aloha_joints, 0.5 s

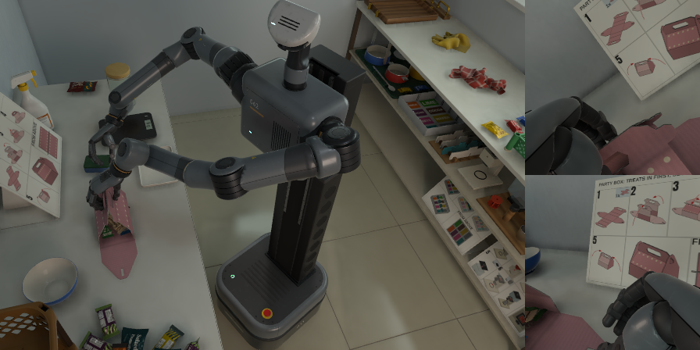R joints -31 79 3 93 138 -26 -16, 437 -506 84, 23 63 -75, 94 -35 -1, 18, tips 17 30 124, 25 64 125, 6 64 125, -14 65 121. L joints 86 -10 -95 58 49 -58 84, 530 -304 129, 1 0 -100, -94 34 -1, 32, tips 16 -23 123, 26 -71 125, 6 -73 124, -15 -71 121. Torso joints 720. Base. Camera 801 630 1209, -50 -47 -73, -74 67 7
[1.494, -0.181, -1.664, 1.008, 0.857, -1.011, 1.473, 0.34, 0.016, -0.023, 0.123, 0.026, -0.071, 0.125, 0.006, -0.073, 0.124, -0.015, -0.071, 0.121, -0.536, 1.378, 0.061, 1.627, 2.405, -0.462, -0.277, 0.19, 0.017, 0.030, 0.124, 0.025, 0.064, 0.125, 0.006, 0.064, 0.125, -0.014, 0.065, 0.121, 0.720, 0.000, 0.000, 0.000]

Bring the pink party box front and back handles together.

[1.460, -0.128, -1.750, 1.121, 0.601, -0.990, 1.682, 0.05, 0.019, -0.048, 0.116, 0.025, -0.054, 0.120, 0.006, -0.065, 0.122, -0.015, -0.067, 0.120, -0.533, 1.377, 0.059, 1.624, 2.404, -0.464, -0.277, 0.19, 0.017, 0.029, 0.124, 0.025, 0.064, 0.125, 0.006, 0.064, 0.125, -0.014, 0.065, 0.121, 0.720, 0.000, 0.000, 0.000]
